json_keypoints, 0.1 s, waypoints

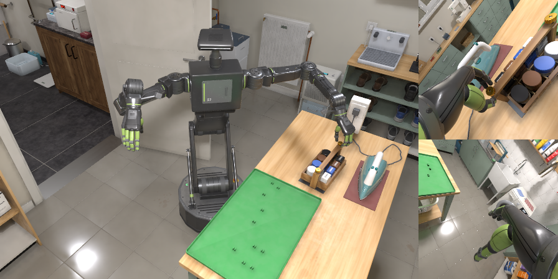R 521 -396 350, 0 0 -100, 99 -16 0, 96, tips 15 -12 123, 21 106 124, 4 106 125, -13 107 122, -28 104 102. L 397 617 131, 2 -1 -100, -93 -37 -1, 30, tips 15 -24 124, 24 -70 125, 6 -70 125, -10 -40 66, -22 -39 58. Base. Camera 1633 -233 1256, -76 10 -64, 12 99 0
{"right": {"points": [520.6, -395.6, 470.2, 463.5, -386.4, 350.1, 577.9, -405.4, 350.3], "thumb": [15.0, -12.0, 123.1], "index": [21.1, 105.6, 124.2], "middle": [4.0, 106.3, 125.3], "ring": [-12.5, 106.7, 121.6], "little": [-28.1, 104.4, 102.2]}, "left": {"points": [395.5, 617.7, 251.1, 373.9, 607.1, 130.9, 420.7, 626.0, 131.4], "thumb": [15.0, -24.4, 124.1], "index": [24.1, -70.0, 125.4], "middle": [6.3, -69.6, 125.4], "ring": [-9.8, -40.4, 65.5], "little": [-21.6, -39.4, 57.7]}, "base": [0.0, 0.0, 0.000]}

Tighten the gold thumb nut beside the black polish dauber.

{"right": {"points": [520.3, -396.3, 470.2, 463.3, -386.8, 350.1, 577.7, -405.9, 350.2], "thumb": [14.9, -12.0, 123.1]}, "left": {"points": [395.9, 618.6, 251.0, 382.2, 597.5, 131.0, 413.1, 637.1, 131.1], "thumb": [15.3, -24.6, 124.1], "index": [24.0, -69.8, 125.3], "middle": [6.3, -68.5, 125.6], "ring": [-9.8, -40.4, 66.0], "little": [-21.6, -39.4, 59.4]}, "base": [-0.1, 0.0, 0.000]}
